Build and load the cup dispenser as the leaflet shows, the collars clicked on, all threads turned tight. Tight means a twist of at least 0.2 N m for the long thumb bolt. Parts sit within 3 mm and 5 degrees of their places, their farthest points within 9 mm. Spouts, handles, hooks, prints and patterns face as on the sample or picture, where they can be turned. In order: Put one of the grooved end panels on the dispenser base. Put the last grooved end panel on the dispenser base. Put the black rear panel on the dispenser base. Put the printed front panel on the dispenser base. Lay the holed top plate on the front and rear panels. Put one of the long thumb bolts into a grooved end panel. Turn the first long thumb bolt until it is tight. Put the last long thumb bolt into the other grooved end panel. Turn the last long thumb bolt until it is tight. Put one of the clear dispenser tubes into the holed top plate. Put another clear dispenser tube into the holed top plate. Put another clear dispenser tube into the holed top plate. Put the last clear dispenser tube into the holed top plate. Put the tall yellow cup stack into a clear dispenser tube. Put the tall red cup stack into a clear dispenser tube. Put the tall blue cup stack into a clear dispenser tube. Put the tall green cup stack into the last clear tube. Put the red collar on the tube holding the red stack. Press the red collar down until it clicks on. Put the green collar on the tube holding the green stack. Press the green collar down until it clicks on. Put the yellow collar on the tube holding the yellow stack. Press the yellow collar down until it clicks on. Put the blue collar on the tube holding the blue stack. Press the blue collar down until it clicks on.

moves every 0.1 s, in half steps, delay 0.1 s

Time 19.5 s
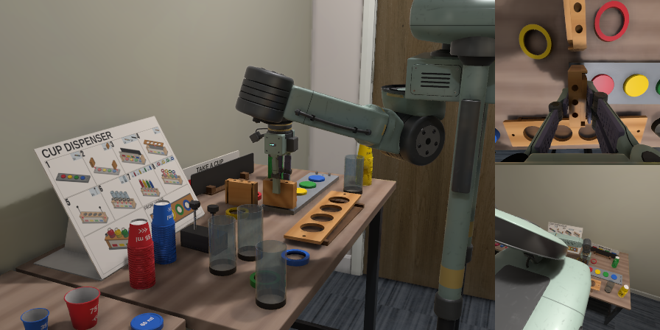C515 R520608593500600500546500589024e508534505

hold
hold
R497506500
R497502500500500500510
R497502500500500500509
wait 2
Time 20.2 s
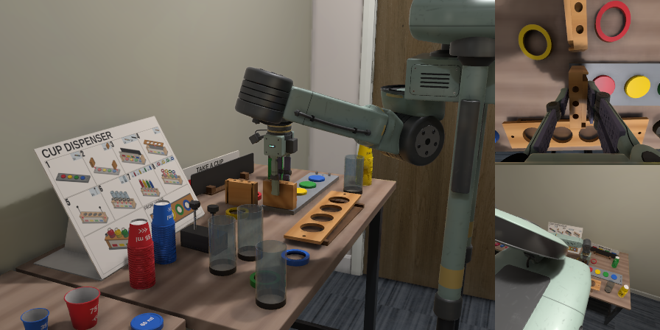C515 R519609593500600500546500589033e508535504

hold
hold
R502486499
R500470500
R500448500
R492434503499500498507e503494498
